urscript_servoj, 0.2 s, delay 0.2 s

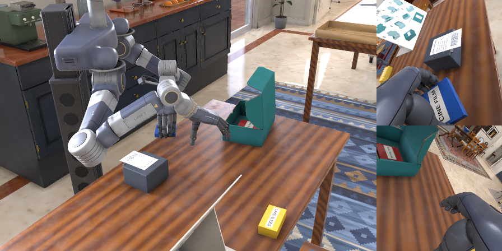R joints 94 71 -67 112 82 -75 -4, 417 -380 922, 10 3 -99, 96 26 10, 96, tips 15 -12 123, 21 106 124, 4 106 125, -12 107 122, -28 104 102. L joints -9 57 -64 102 59 -80 0, 258 -192 860, 1 -2 -100, 9 100 -2, 75, tips 15 -4 125, 21 -93 126, 4 -94 126, -12 -93 121, -27 -89 109. Torso joints 461. Base. Camera 319 -1532 1596, 2 88 -48, 100 -4 -3
servoj([1.6450, 1.2388, -1.1739, 1.9511, 1.4252, -1.3090, -0.0653]) # right
rq_move(0) # right
set_thumb([0.015, -0.012, 0.123]) # right
set_index([0.021, 0.106, 0.124]) # right
set_middle([0.004, 0.106, 0.125]) # right
set_ring([-0.012, 0.107, 0.122]) # right
set_little([-0.028, 0.104, 0.102]) # right
servoj([-0.1566, 0.9988, -1.1130, 1.7811, 1.0272, -1.3951, -0.0012]) # left
rq_move(57) # left
set_thumb([0.015, -0.004, 0.125]) # left
set_index([0.021, -0.093, 0.126]) # left
set_middle([0.004, -0.094, 0.126]) # left
set_ring([-0.012, -0.093, 0.121]) # left
set_little([-0.027, -0.089, 0.109]) # left
set_torso([0.461])
set_base([0.000, 0.000, 0.0000])

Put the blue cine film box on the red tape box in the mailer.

servoj([1.6451, 1.2399, -1.1724, 1.9502, 1.4270, -1.3098, -0.0661]) # right
set_thumb([0.015, -0.013, 0.123]) # right
set_index([0.021, 0.107, 0.124]) # right
set_middle([0.004, 0.106, 0.126]) # right
set_ring([-0.012, 0.106, 0.122]) # right
servoj([0.1322, 0.9155, -1.1026, 1.9193, 0.8567, -1.4284, 0.1526]) # left
rq_move(96) # left
set_thumb([0.014, -0.017, 0.125]) # left
set_index([0.021, -0.086, 0.126]) # left
set_middle([0.004, -0.090, 0.126]) # left
set_ring([-0.012, -0.091, 0.121]) # left
set_little([-0.027, -0.091, 0.108]) # left
set_base([0.000, 0.000, -0.0001])
